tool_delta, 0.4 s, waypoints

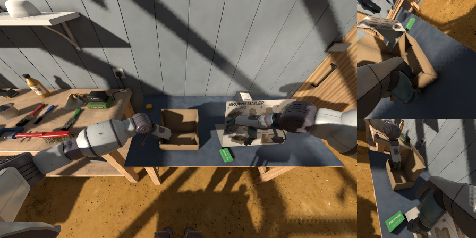R 300 513 337, 1 100 0, -66 1 75, 78, tips 21 9 153, 30 107 155, 6 107 154. L -111 690 439, -19 92 33, -98 -17 -10, 6, tips 21 -45 151, 29 -70 153, 6 -72 153. Base. Head 0 49. Camera 1517, 0 75 66, 100 0 0

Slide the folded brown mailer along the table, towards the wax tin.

R499501500500500500499t500500500i500500500m500500500 L500500501500500500510t500508500i500492500m500492500 E501500
